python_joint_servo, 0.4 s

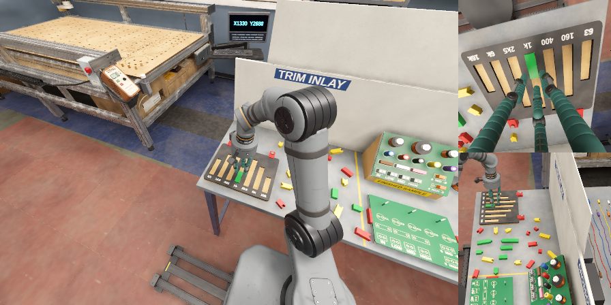R joints -18 -29 24 110 -13 52 3, 444 299 39, 0 1 -100, -50 87 1, 32. Torso joints 704. Base. Camera 12 196 680, 60 23 -77, 35 -94 0
arm.servo_j([-0.316, -0.498, 0.427, 1.928, -0.232, 0.908, 0.050])
arm.gripper.move(0.032)
torso.move(0.704)
base.move(0.000, 0.000, 0.000)

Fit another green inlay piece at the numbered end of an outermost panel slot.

arm.servo_j([-0.229, -0.495, 0.341, 2.019, -0.228, 0.912, -0.036])
arm.gripper.move(0.040)
